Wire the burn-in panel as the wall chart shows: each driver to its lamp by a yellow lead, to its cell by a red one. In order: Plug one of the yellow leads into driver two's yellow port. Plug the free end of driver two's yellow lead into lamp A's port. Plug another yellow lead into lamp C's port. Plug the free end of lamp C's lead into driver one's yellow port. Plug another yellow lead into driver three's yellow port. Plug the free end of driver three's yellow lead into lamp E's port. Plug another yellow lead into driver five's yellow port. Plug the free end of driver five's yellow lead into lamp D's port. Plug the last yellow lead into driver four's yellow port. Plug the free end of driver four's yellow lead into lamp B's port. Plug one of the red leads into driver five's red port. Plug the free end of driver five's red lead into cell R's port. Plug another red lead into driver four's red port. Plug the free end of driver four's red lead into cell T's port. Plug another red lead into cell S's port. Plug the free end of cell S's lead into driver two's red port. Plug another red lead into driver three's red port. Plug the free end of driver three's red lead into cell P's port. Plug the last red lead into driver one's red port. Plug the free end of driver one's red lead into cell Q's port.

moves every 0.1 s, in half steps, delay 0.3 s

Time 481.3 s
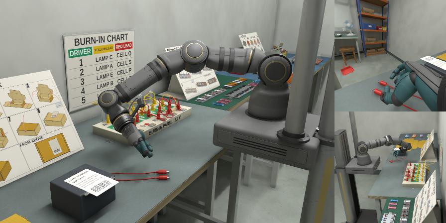C519 R491610469567574502508496400011t514523590i514556591m505536562e522545516

hold
hold
R514506503
R526514507
R537524510
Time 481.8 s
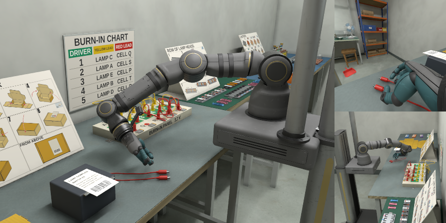C519 R492615469570572503508496400011t514523590i514556591m505536562e522550514

R534528508
R526530507
R518530505
R510526504
R504524502
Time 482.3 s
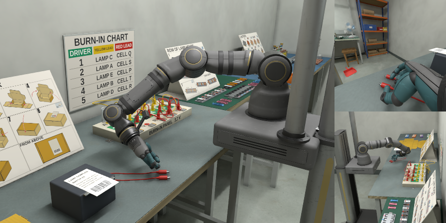C519 R497619470570572503508496400011t514523590i514556591m505536562e522547518

R502518502
R502514502
hold
hold
Rm500500501
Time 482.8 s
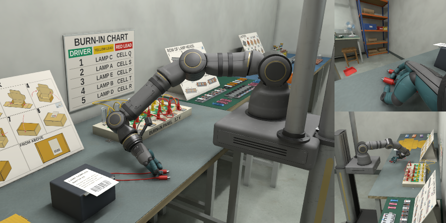C519 R499625470570572503508496400011t514523590i514556591m505536562e522550518

hold
hold
R500498502t500505500i500495500
R500496502
Ri500500501
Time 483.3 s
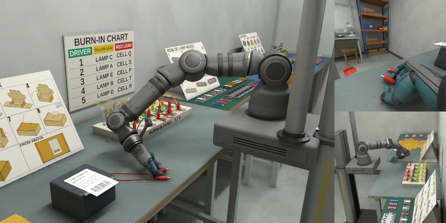C519 R499625470570572503508496400011t514523590i514556591m505536562e522551518

Ri500502500
hold
Rt500501500
Rt500502500
hold
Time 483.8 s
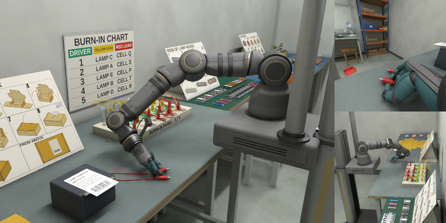C519 R499625470570572503508496400006t514528590i515555592m505536562e522550518

Rt500502500
Rt500502500
hold
hold
Rt500502500
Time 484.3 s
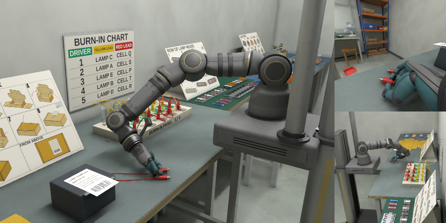C519 R499625470570572503508496400004t515530590i515556592m505536562e522550518

R502498502
R502494502t500502500
R502488502t500502500
R502480500
R500470500t500502500
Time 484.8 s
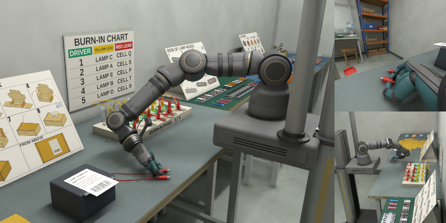C519 R499625470570572503508496400002t515532591i515556592m505536563e522550518

R500462502t500502500
R500458502t500502500
R502460502t500503500
R502466500t500498500i500499500
R500474502t501505496i501492497m500500498
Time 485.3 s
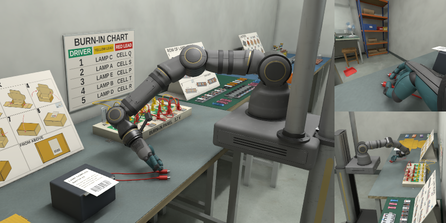C519 R499620470570572503508496400000t515534591i515556592m505536563e522547519

R500484502t500501500i500498500m500500499
Rt500502500i501496500m500501500
Ri500497502m500500501
R502498502i500496501
Ri500495500
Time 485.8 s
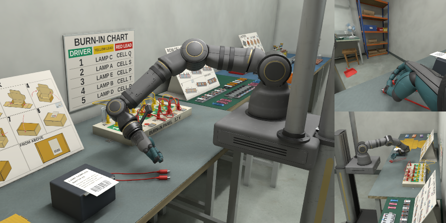C519 R499614470570572503508496400000t515537589i515552591m505536561e523542520

Ri501494499
R500498502t500493500i500500499
R494500500502500500500t500488501i499507500
R484502499t500487501i499510500
R474504497504498500500i499508500
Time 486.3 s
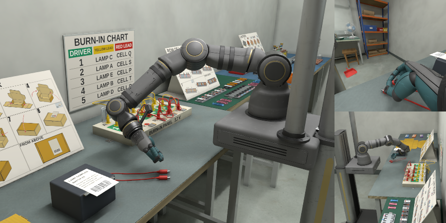C519 R499614470570572503508496400000t515536590i516546592m505536562e523541521

R466506498506498502500t499495500
R470506497506498502500
R478504499
hold
hold
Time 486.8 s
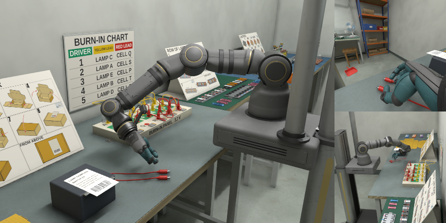C519 R494615469570572505509499400011t514523591i514556592m505536562e522545517

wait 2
R514506503
R526514507500498500500
R536524508
R536528508
R528530507
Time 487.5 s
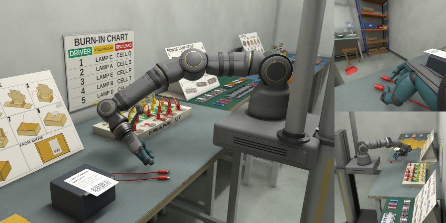C519 R492615469569572506509500400012t514522591i514556592m505536562e522548514

R518530505
R510528504
R504526502
R502518502
R502512500
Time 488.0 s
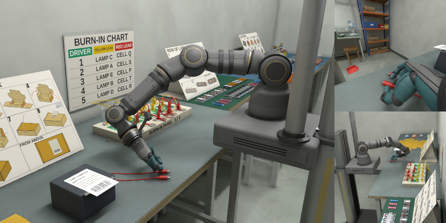C519 R499621471569572507510500401012t514522591i514556592m505536562e522547518

R502506502
hold
hold
R502502502500500498500
R502500502t500503500i500497500
